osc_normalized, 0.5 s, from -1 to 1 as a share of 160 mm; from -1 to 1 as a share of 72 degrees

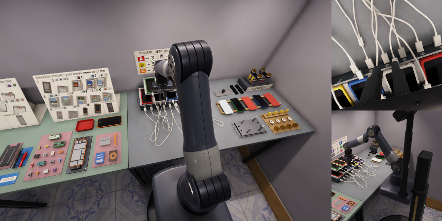R 578 50 130, 0 0 -100, 5 100 0, 18. Base. Head -11 52. Camera 15 140 735, 60 -12 -79, -19 -98 0

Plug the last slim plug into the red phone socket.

[-0.258, -0.225, -0.256, 0.000, 0.000, -0.058, 0.67, 0.000, 0.000, 0.000, 0.000, 0.000]
